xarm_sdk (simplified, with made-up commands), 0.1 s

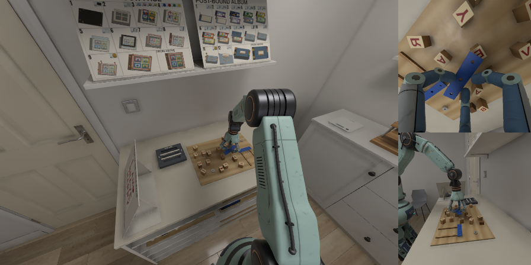R 514 -234 69, 1 -1 -100, 96 30 1, 28, tips 0 -26 133, 18 11 132, -16 11 131. Base. Camera 47 177 722, 70 -29 -65, -39 -92 0
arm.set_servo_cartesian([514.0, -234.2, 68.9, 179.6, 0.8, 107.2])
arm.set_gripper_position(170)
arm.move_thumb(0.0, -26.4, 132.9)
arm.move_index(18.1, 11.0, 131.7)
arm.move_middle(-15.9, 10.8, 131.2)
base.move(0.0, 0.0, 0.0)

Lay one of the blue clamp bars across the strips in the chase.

arm.set_servo_cartesian([533.3, -175.1, 68.8, 179.8, 0.6, 117.6])
arm.set_gripper_position(81)
arm.move_thumb(0.0, -22.1, 130.7)
arm.move_index(17.1, 8.4, 130.7)
arm.move_middle(-16.5, 7.4, 130.9)
base.move(-0.1, 0.0, 0.0)
